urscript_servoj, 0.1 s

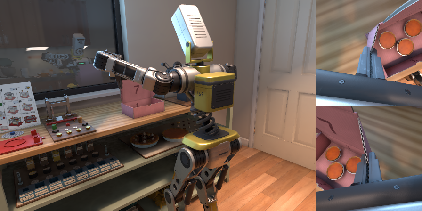R joints 80 37 -73 98 66 -53 19, 584 -51 183, 60 51 -62, 68 -73 5, 2. L joints 122 48 -118 88 107 -64 4, 558 243 203, 37 -17 -91, -52 -85 -5, 2. Torso joints 416. Base. Camera -798 723 453, 84 -47 -27, -50 -86 -4
servoj([1.3967, 0.6510, -1.2673, 1.7065, 1.1473, -0.9251, 0.3266]) # right
rq_move(250) # right
servoj([2.1347, 0.8299, -2.0576, 1.5434, 1.8622, -1.1236, 0.0784]) # left
rq_move(251) # left
set_torso([0.416])
set_base([0.000, 0.000, 0.0000])

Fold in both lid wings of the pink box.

servoj([1.3466, 0.5605, -1.2505, 1.8331, 0.7540, -1.1494, 0.8173]) # right
rq_move(254) # right
servoj([2.2060, 0.8000, -2.1316, 1.6739, 1.7293, -1.0793, 0.5435]) # left
rq_move(255) # left
set_base([0.000, 0.000, -0.0004])
